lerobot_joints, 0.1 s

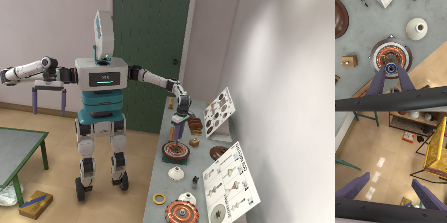R joints 113 71 -78 120 -88 106 -113, 425 -348 320, 39 -12 -91, -34 -94 -3, 128. L joints 87 40 -77 59 83 -98 44, 589 356 146, 0 0 -100, 44 -90 0, 34. Torso joints 397. Base. Camera 1684 -311 1024, -78 40 -48, 40 91 11
{"right_j1.pos": 113.3, "right_j2.pos": 71.3, "right_j3.pos": -77.7, "right_j4.pos": 120.3, "right_j5.pos": -88.2, "right_j6.pos": 105.6, "right_j7.pos": -112.9, "right_grip.pos": 100, "left_j1.pos": 87.2, "left_j2.pos": 40.3, "left_j3.pos": -77.1, "left_j4.pos": 58.6, "left_j5.pos": 82.5, "left_j6.pos": -98.2, "left_j7.pos": 43.6, "left_grip.pos": 26, "t1.pos": 396.9, "forward.pos": 0.0, "left.pos": 0.0, "turn_left.pos": 0.0}

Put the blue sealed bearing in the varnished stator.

{"right_j1.pos": 113.3, "right_j2.pos": 71.4, "right_j3.pos": -77.7, "right_j4.pos": 120.3, "right_j5.pos": -88.2, "right_j6.pos": 105.6, "right_j7.pos": -112.9, "right_grip.pos": 100, "left_j1.pos": 84.6, "left_j2.pos": 40.6, "left_j3.pos": -77.2, "left_j4.pos": 59.0, "left_j5.pos": 81.8, "left_j6.pos": -95.7, "left_j7.pos": 43.6, "left_grip.pos": 16, "t1.pos": 396.9, "forward.pos": 0.0, "left.pos": 0.0, "turn_left.pos": 0.0}
